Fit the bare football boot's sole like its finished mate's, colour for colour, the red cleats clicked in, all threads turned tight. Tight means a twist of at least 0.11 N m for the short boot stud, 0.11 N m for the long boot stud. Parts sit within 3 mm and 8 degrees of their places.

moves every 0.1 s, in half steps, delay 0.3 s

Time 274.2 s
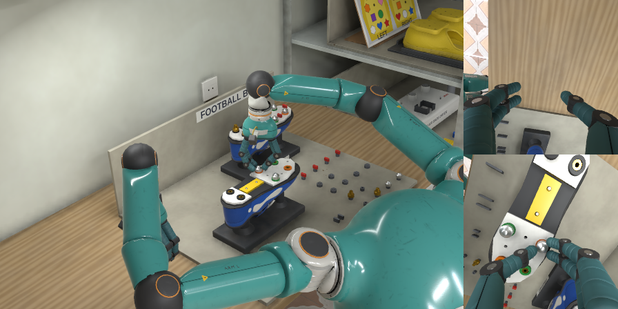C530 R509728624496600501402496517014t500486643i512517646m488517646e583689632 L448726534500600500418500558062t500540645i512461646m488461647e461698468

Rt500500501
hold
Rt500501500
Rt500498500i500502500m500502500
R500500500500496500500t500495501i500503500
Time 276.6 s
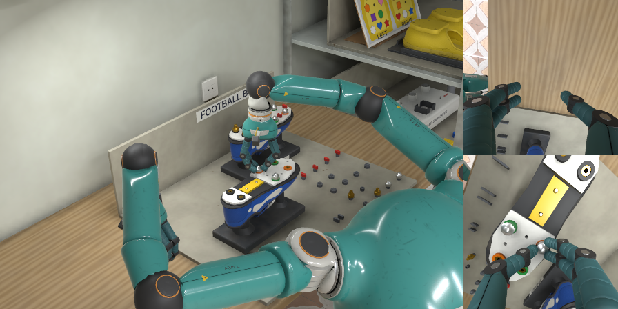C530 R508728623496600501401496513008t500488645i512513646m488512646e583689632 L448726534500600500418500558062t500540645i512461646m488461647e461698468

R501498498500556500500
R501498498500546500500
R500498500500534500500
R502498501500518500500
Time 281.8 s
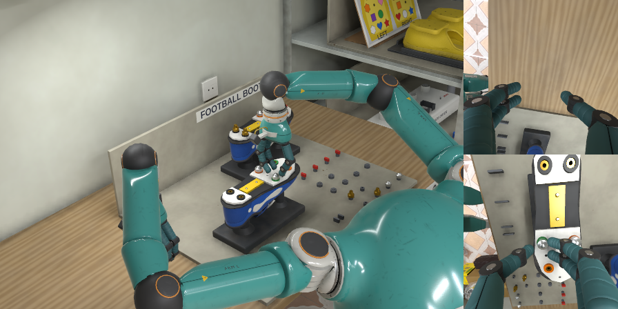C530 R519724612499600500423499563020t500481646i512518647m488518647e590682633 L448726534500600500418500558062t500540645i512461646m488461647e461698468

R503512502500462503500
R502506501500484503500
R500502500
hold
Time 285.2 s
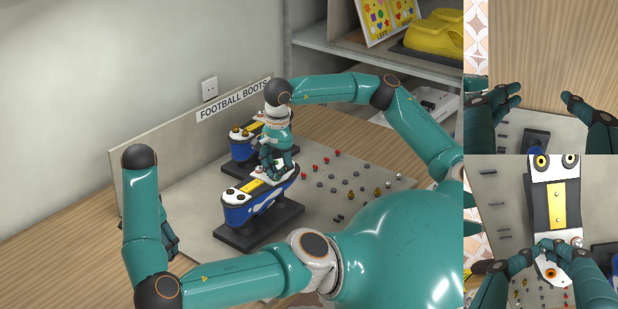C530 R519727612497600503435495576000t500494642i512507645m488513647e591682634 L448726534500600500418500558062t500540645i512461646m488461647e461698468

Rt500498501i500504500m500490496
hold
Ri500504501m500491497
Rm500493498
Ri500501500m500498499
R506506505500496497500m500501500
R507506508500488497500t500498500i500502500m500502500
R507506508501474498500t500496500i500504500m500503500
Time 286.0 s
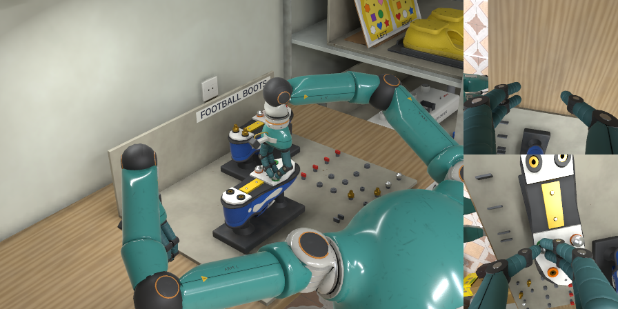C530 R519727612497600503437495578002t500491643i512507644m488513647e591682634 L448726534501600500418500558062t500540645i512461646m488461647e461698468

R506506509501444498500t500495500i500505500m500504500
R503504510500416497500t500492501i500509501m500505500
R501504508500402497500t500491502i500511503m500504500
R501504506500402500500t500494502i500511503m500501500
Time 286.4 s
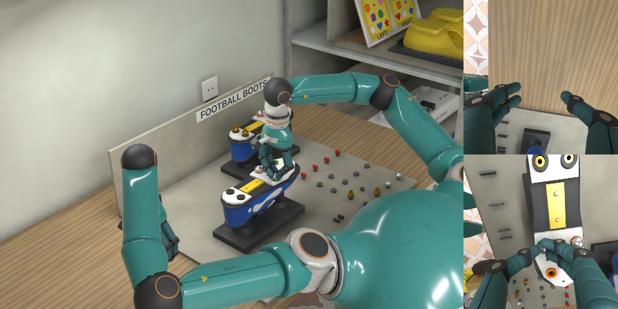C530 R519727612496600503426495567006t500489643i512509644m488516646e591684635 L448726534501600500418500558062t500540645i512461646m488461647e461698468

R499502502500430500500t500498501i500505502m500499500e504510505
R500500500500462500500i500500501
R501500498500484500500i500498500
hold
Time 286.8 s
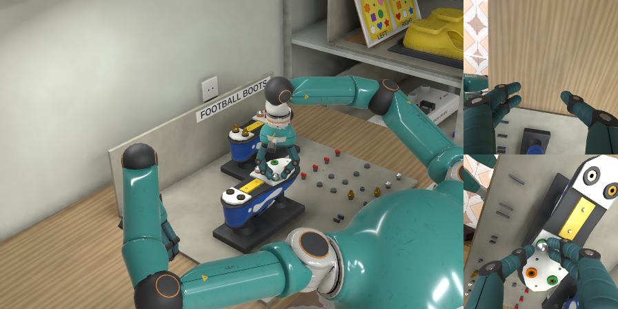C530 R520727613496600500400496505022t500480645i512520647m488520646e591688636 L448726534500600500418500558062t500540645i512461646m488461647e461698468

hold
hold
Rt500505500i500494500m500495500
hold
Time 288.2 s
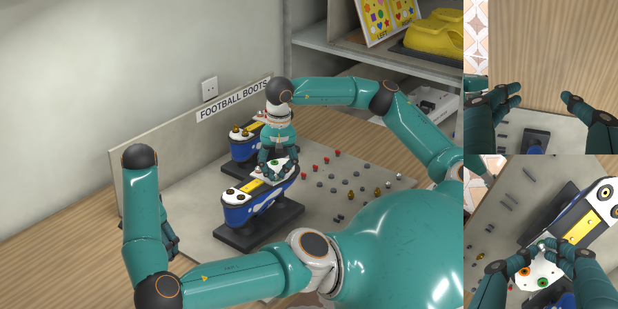C530 R520727613495600500400495496007t500488644i512513647m488512645e591688637 L448726534500600500418500558062t500540645i512461646m488461647e461698468

R500500500500556500500t500518491i500482492m500486494
R501500498500556500500
R502502501500546500500i500484493
R502504501501534498500t500513494i500487494
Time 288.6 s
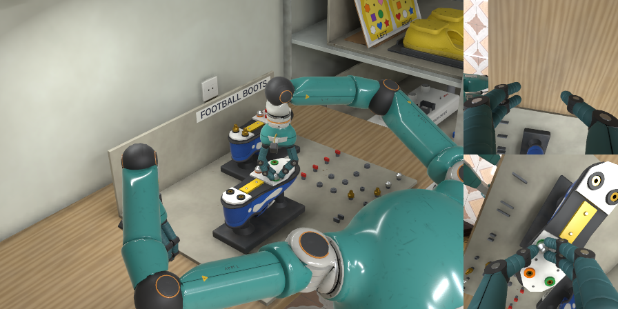C530 R520727613496600501403495525006t500488644i512512646m488512646e591686636 L448726534500600500418500558062t500540645i512461646m488461647e461698468

R502506504501518498500
R502506504t500508497i500489495m500487495
Rt500504499i500492497m500490496
Rt500500501i500496498m500493497
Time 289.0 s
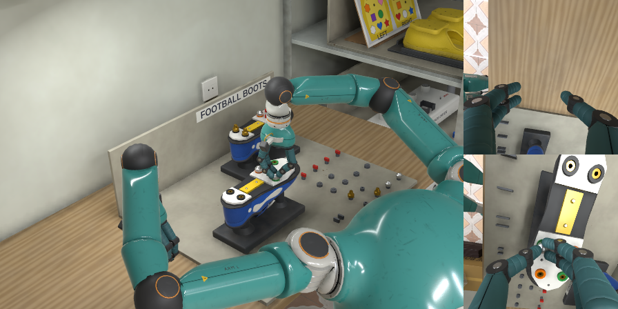C530 R520727612496600502412495548001t500493642i512510646m488512646e591685635 L448726534500600500418500558062t500540645i512461646m488461647e461698468

Rt500498501i500498499m500496498
hold
Ri500499499m500497499
Rt500501500i500499500m500499500
R502506504500496500500t500501500i500501500m500501500
R502506504500488500500t500498500i500502500m500502500
R502506504500474497500t500496500i500504500m500504500
R501506506500444497500t500495500i500505500m500505500e500506503
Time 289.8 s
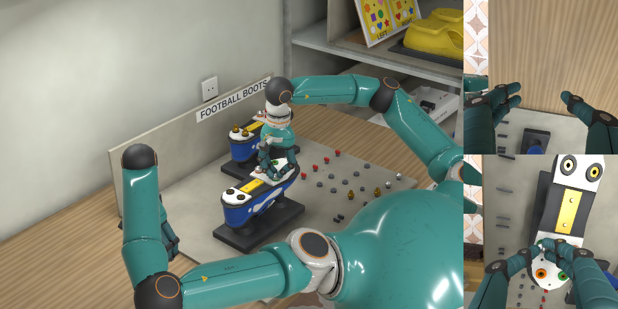C530 R520727612496600502412495548003t500491643i512510646m488513646e591685635 L448726534500600500418500558062t500540645i512461646m488461647e461698468

R498506506501420498500t500492502i500507501m500506501
R499504504500434500500t500492502i500508501
R500502500500462500500t500493502i500506501m500501501
R500500500500484500500t500498501i500502500
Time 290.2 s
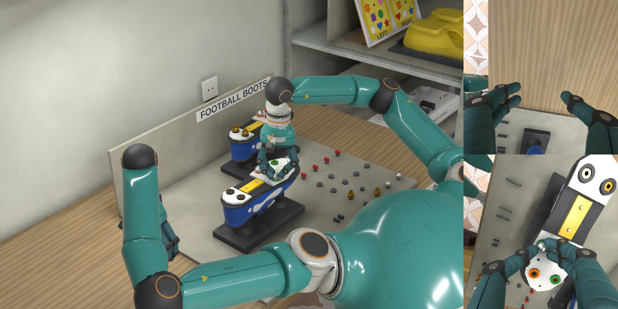C530 R520727613496600501401496512014t500485644i512515646m488517646e591686636 L448726534500600500418500558062t500540645i512461646m488461647e461698468

Ri500499500
hold
hold
hold
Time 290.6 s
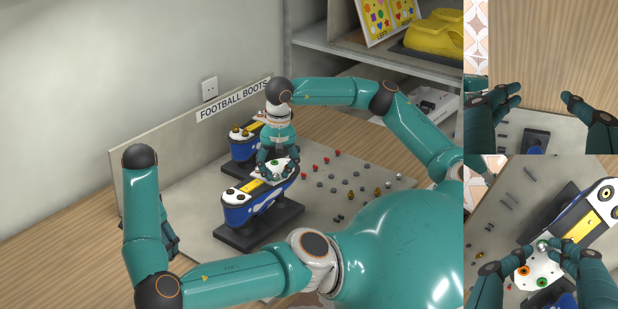C530 R520727613496600500400496494021t500480646i512519647m488519647e591688637 L448726534500600500418500558062t500540645i512461646m488461647e461698468

Rt500505500i500495500m500494500
hold
Rt500505500i500495500m500494500
R500500500500502500500t500505500i500495500m500494500
Rt500503500i500500499m500499500
R502500501500502500500t500508497i500494498m500494497
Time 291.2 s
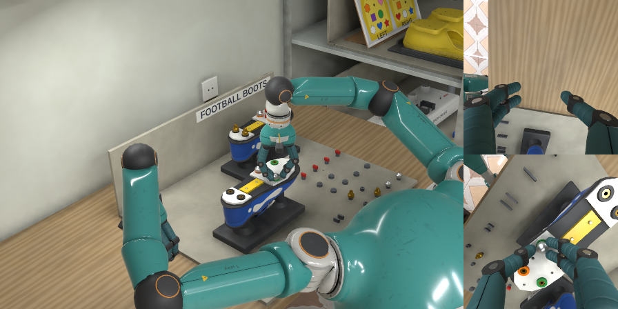C530 R520727613496600500400496494013t500485646i512515647m488514647e591688636 L448726534500600500418500558062t500540645i512461646m488461647e461698468

Rt500515492i500488495m500488494
Rt500520489i500482493m500483492
R500500500500502500500
R500500500500506500500i500482492
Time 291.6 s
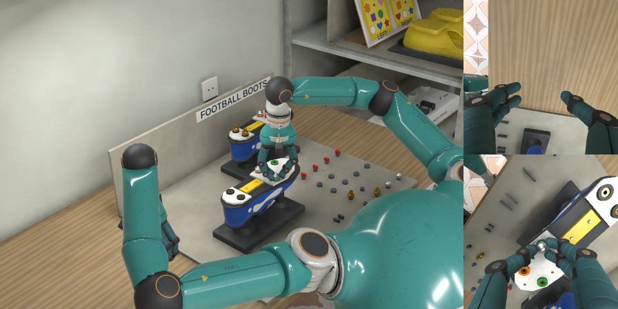C530 R520727613496600500400496496008t500488645i512514647m488512646e591688637 L448726534500600500418500558062t500540645i512461646m488461647e461698468

R500500500500524500500
R501500498500546500500
R501500498500556500500
R501500498500556500500
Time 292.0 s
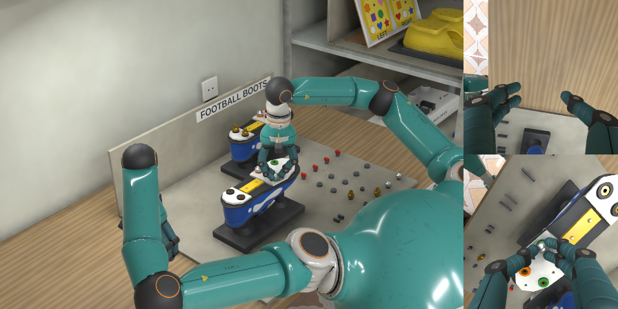C530 R520728613496600500400496500007t500488645i512514646m488511646e591688637 L448726534500600500418500558062t500540645i512461646m488461647e461698468

R500500500500546500500
R502500501501534498500
R500500503501520498500
R502500504t500518491i500484493m500481492
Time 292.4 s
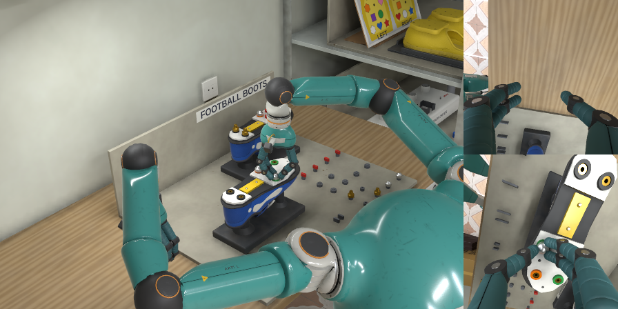C530 R520727613496600501409496541007t500489644i512513646m488513646e591686636 L448726534500600500418500558062t500540645i512461646m488461647e461698468

hold
hold
R502500504502532501500e505486496
R505500504502560501500
R505500504501556498500
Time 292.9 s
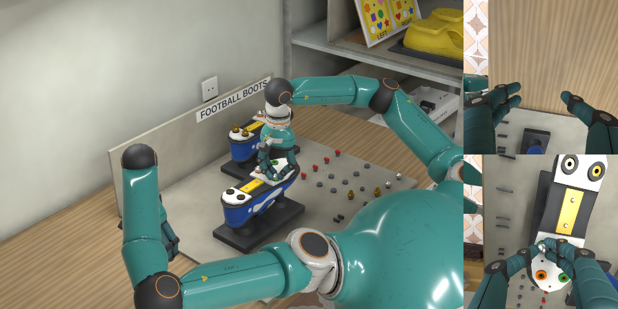C530 R520727612496600502412496548007t500489644i512513647m488513647e591685636 L448726534500600500418500558062t500540645i512461646m488461647e461698468

R505504504500538497500t500516493i500487494
R505508504501520498500t500510496i500487494
hold
Rt500511495i500486493m500481491
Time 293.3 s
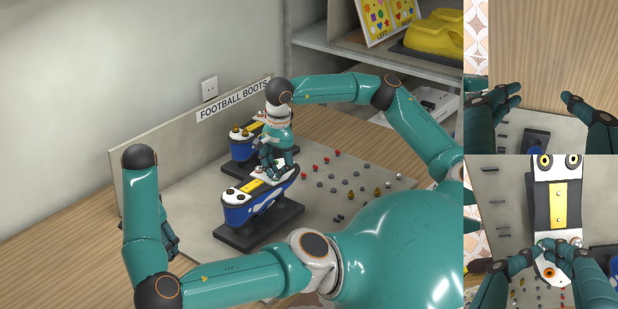C530 R519727612496600503431495572001t500493642i512511646m488512646e592683635 L448726534501600500418500558062t500540645i512461646m488461647e461698468

R506508505500500497500
hold
hold
R506508505500498497500t500505498i500493497m500490496
R506508505500494497500t500499500i500500499m500499500
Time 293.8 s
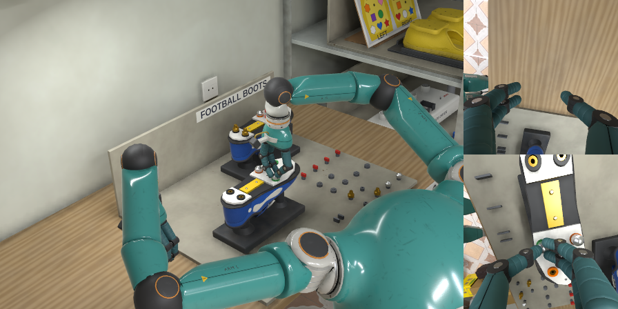C530 R519727612496600504437495578000t500494642i512510646m488512646e592682634 L448726534501600500418500558062t500540645i512461646m488461647e461698468

R505508506500488497500t500498500i500502500m500502500
R505508506500476497500t500497500i500503500m500503500
R502508507500444497500t500497500i500504500m500504500
R501508508501414498500t500493501i500505500m500506500
R499506504501400498500t500491502i500506501m500504500e500518507
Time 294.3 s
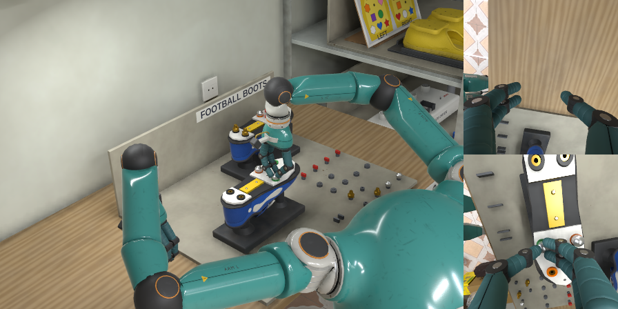C530 R520727612496600503432495573003t500492642i512512646m488513646e592683635 L448726534500600500418500558062t500540645i512461646m488461647e461698468

R499506502500402497500t500490503i500506501
R500502500498430499500i500504501
R500500500500462500500t500498501i500501500
R500500500500484500500i500499500
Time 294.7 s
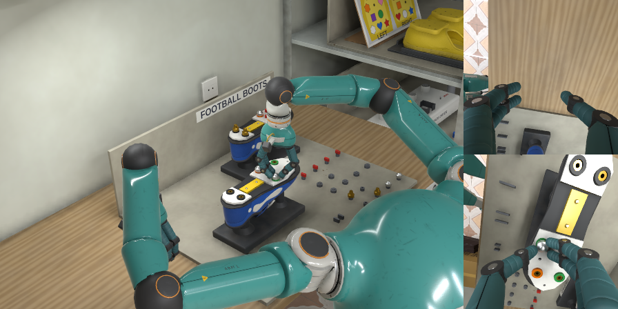C530 R520728613496600501402496521017t500484644i512518646m488518647e591687636 L448726534500600500418500558062t500540645i512461646m488461647e461698468

Rt500501500
hold
hold
Rt500505500i500495500m500495500
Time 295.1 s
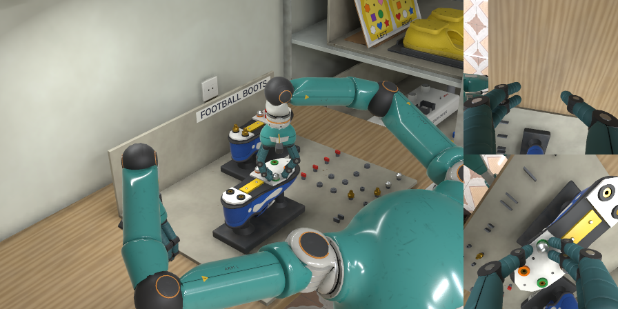C530 R520728613496600500400496494022t500480645i512519646m488518647e591688636 L448726534500600500418500558062t500540645i512461646m488461647e461698468

hold
Rt500505500i500495500m500495500
R500500500500502500500t500505500i500495500m500495500
Rt500505500i500501500m500499500
R500500500500502500500t500503499i500497499m500497499
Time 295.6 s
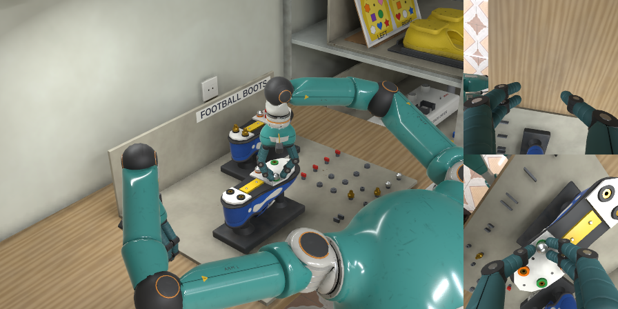C530 R520728613496600500400496494013t500485645i512515647m488515647e591688636 L448726534500600500418500558062t500540645i512461646m488461647e461698468

Rt500511495i500490496m500491496
Rt500518490i500484493m500484493
R500500500500502500500t500519490i500483493m500484493
R500500500500506500500t500519490i500483493
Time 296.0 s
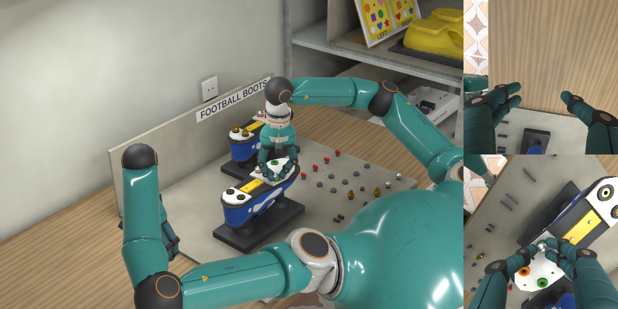C530 R520728613496600500400496496010t500487645i512514647m488513647e591688636 L448726534500600500418500558062t500540645i512461646m488461647e461698468

R500500500500524500500
R500500500502546501500m500485494
R500500500502558501500
R500500500500556500500e502482494
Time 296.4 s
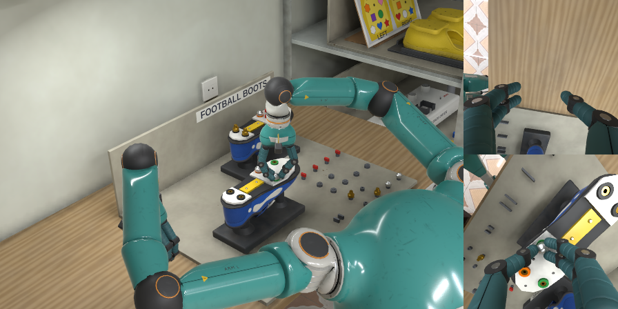C530 R520728613496600500400496500007t500488645i512513646m488512646e591688636 L448726534500600500418500558062t500540645i512461646m488461647e461698468

R500500500500546500500
R502500501500534500500
R503500502501518498500
Ri500486494m500482492
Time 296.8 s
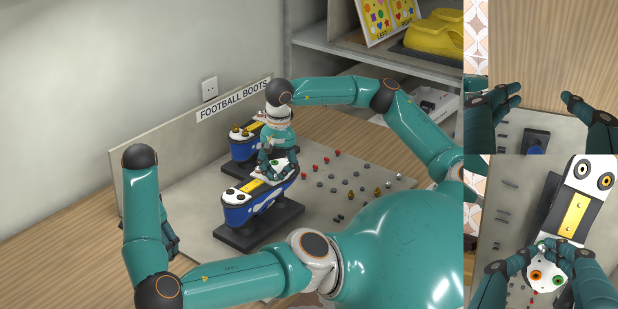C530 R519728612496600502409495541007t500488645i512512646m488513647e592685636 L448726534500600500418500558062t500540645i512461646m488461647e461698468

R502500504501502498500
hold
hold
R504498505501532498500
R505498504501560498500
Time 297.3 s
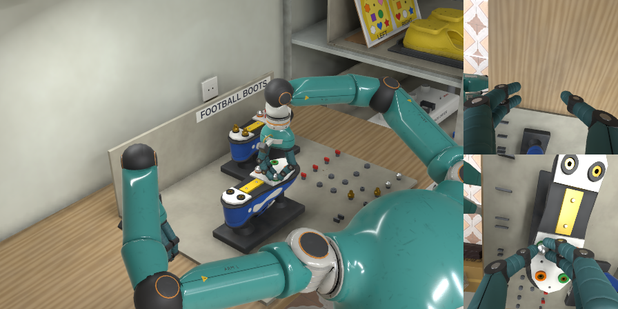C530 R519728612496600502412495548007t500488645i512511646m488513647e591685635 L448726534500600500418500558062t500540645i512461646m488461647e461698468

R506498505501556498500
R508498506501538498500i500489494m500479491
R508498506501520498500
hold
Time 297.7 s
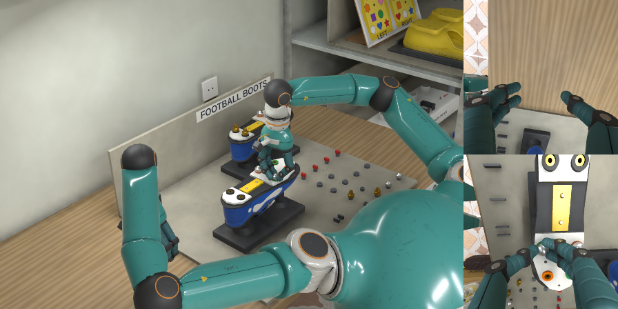C530 R519728612496600503428495569007t500488644i512509646m488515647e591684635 L448726534501600500418500558062t500540645i512461646m488461647e461698468

Ri500493497m500478490
hold
hold
Rt500509496i500497499m500488496
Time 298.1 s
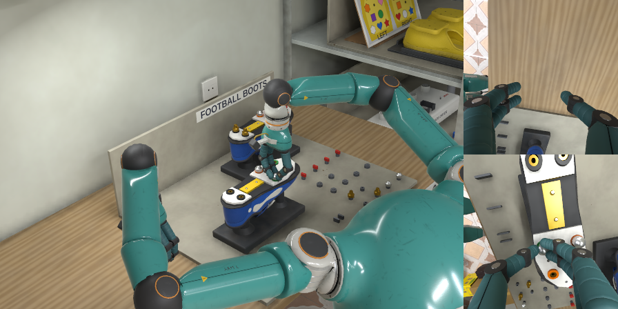C530 R519728612497600503437495578005t500489644i512507644m488515647e591683634 L448726534501600500418500558062t500540645i512461646m488461647e461698468

R507500508501496498500t500499500i500499500m500499500
R507500508501488498500t500498500i500501500m500501500
R507500508500476497500t500498500i500503500m500503500
R507500508500444497500t500497500i500504500m500504500
R504502511501414498500i500504500
R503502510500400500500i500503500e503518510
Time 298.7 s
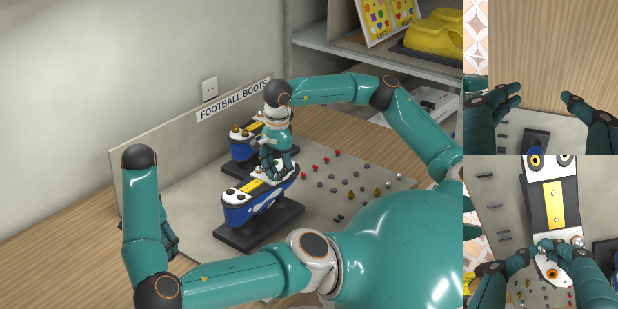C530 R519727612497600503432495573009t500486645i512508645m488516648e591683634 L448726534501600500418500558062t500540645i512461646m488461647e461698468

R501502506498402499500i500503500e502514507
R500502503501430498500m500500499
R502502501501462498500
R501502498500484500500i500499500
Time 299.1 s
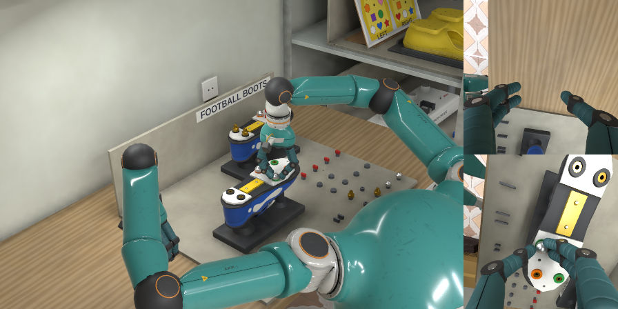C530 R519727613495600501402495521016t500484645i512513645m488520648e591687636 L448726534500600500418500558062t500540645i512461646m488461647e461698468

R500502500500494500500
hold
Ri500497499
hold
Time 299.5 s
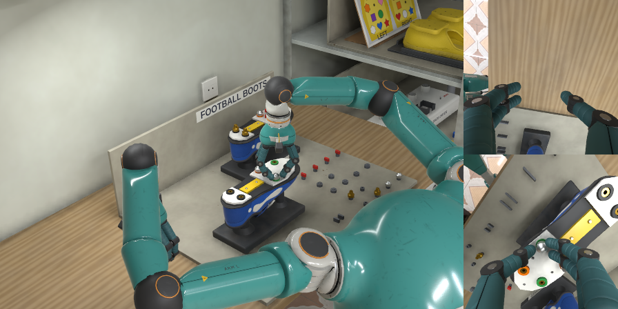C530 R519728613495600500400495494016t500484645i512515645m488520647e591688636 L448726534500600500418500558062t500540645i512461646m488461647e461698468

Ri500497499
Rt500498500i500501500m500501500
R500500500500498500500t500497500i500503501
R500500500500494500500t500496501i500505502
R500500500500494500500i500505502
R500500500500494500500i500503501
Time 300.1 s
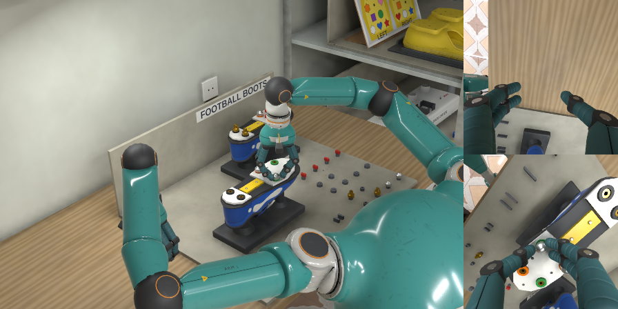C530 R519728613496600500400496493019t500482645i512515645m488520647e591688636 L448726534500600500418500558062t500540645i512461646m488461647e461698468

hold
hold
hold
Rt500505500i500495500m500494500
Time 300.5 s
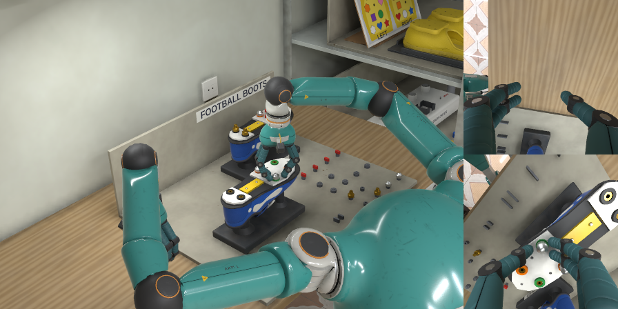C530 R519728613496600500401496489023t500480646i512519647m488520647e591688636 L448726534500600500418500558062t500540645i512461646m488461647e461698468

R502500501
Rt500505500i500495500m500494500
R500500500500502500500t500505500i500494500m500494500
R500500500t500505500i500499500m500494500
R500500500500502500500t500501500m500494500
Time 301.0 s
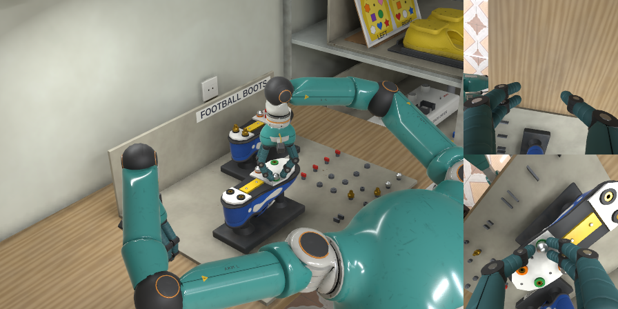C530 R520728613496600500401496489014t500484646i512516647m488515647e591688637 L448726534500600500418500558062t500540645i512461646m488461647e461698468

Rt500505498i500494498m500496498
Rt500512494i500487495m500492495
R500500500500502500500t500516492i500485494m500489494
R501500498500506500500t500515493m500490496
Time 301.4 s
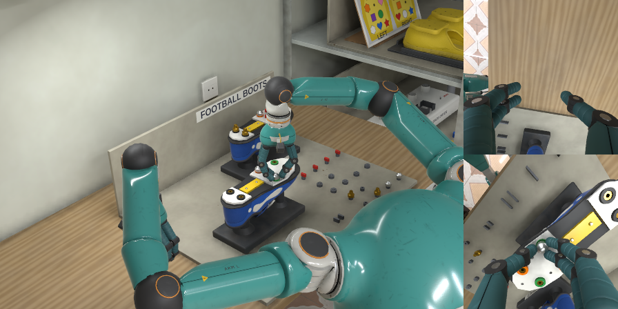C530 R519728613496600500401496491010t500486646i512515647m488511648e591688637 L448726534500600500418500558062t500540645i512461646m488461647e461698468

R501498498500524500500
R501498498500546500500
R501498498500556500500
R501498498500556500500t500515493i500486495m500490496
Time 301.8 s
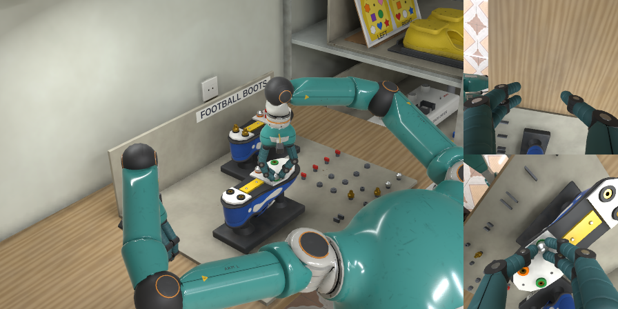C530 R520728613496600500400496495007t500488645i512514647m488510646e591688637 L448726534500600500418500558062t500540645i512461646m488461647e461698468

R503498500500546500500t500517492i500485494m500488495
R502500501500534500500t500519490i500483493m500485493
R502500504500518500500t500520490m500483492
hold
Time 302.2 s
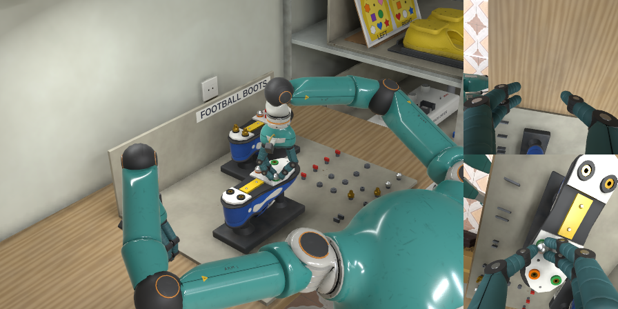C530 R520728613496600501406496534008t500488645i512513647m488512647e591686636 L448726534500600500418500558062t500540645i512461646m488461647e461698468

hold
R503498502501532498500e504486495
R505498504501560498500
R505498504503556500500
